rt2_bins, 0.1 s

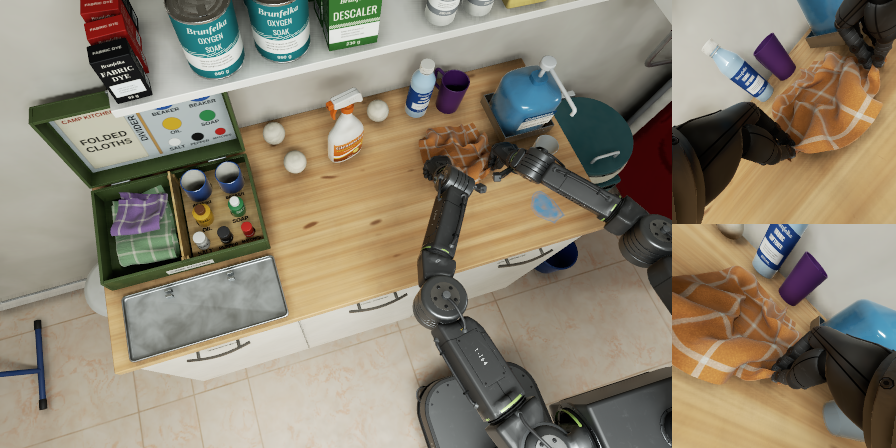R 731 -68 931, 2 0 -100, 100 -8 2, 0, tips 13 33 105, 19 41 105, 5 41 105, -11 38 103, -24 40 92. L 728 103 953, 6 -1 -100, -97 23 -6, 0, tips 12 -34 105, 17 -43 106, 2 -38 105, -10 -38 103, -23 -40 92. Base. Camera 250 542 2077, 35 -11 -93, -28 -96 1

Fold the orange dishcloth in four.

0 126 126 137 128 124 134 255 128 128 128 128 128 128 128 128 128 128 128 128 128 128 128 127 130 135 127 126 130 255 128 128 128 128 128 128 128 128 128 128 128 128 128 128 128 128 128 128
